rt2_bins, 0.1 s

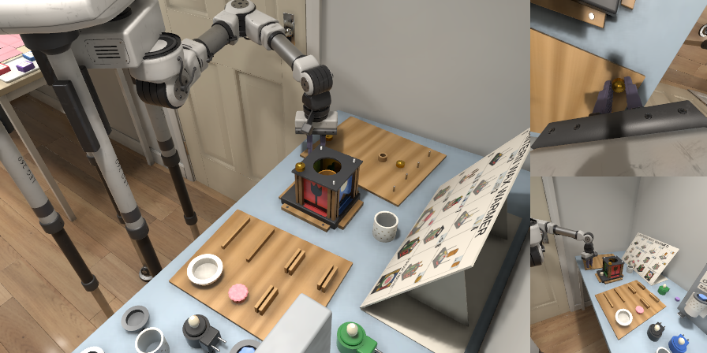R 613 61 22, 0 0 -100, -100 1 0, 22. Base. Camera 647 -860 754, -15 73 -66, 99 13 -8

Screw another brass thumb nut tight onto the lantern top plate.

0 128 128 131 128 128 128 255 128 128 128
